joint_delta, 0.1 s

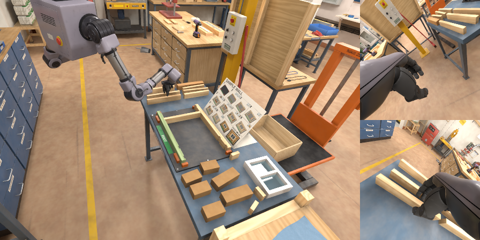R joints 5 23 98 53 -81 -55, 456 -307 87, 0 0 -100, 51 86 0, 28, tips 15 25 125, 22 68 125, 5 69 126, -11 40 66, -27 38 59. L joints -11 24 127 34 -77 -14, 400 290 161, 0 0 -100, -86 50 0, 35, tips 15 -22 124, 23 -72 125, 5 -72 125, -11 -40 66, -27 -38 59. Torso joints 615. Base. Camera -555 -1108 894, 65 42 -64, 59 -80 8

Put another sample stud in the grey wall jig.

R516443481443495493501t500500500i500500500r500500499l500500500 L500499500501500500500t501501500i500501500m500500500r500500500l500500500 B500500500
